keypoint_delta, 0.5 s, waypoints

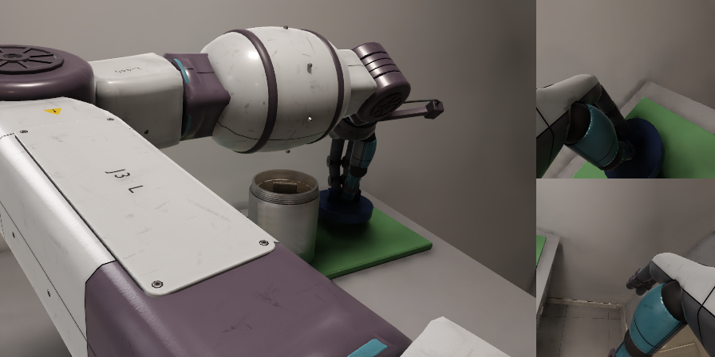R 584 94 579, 0 100 0, -2 0 100, 119, tips 21 -14 152, 30 130 154, 6 130 155. L 158 340 781, 1 100 5, 10 4 -99, 6, tips 19 -43 153, 25 -70 155, 6 -69 154. Base. Camera 423, 2 39 92, 100 -5 0

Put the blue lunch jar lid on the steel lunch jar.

R501500500500500499500500499 L488402485505499510479500483t506464485i504525489m501510495 B500500500
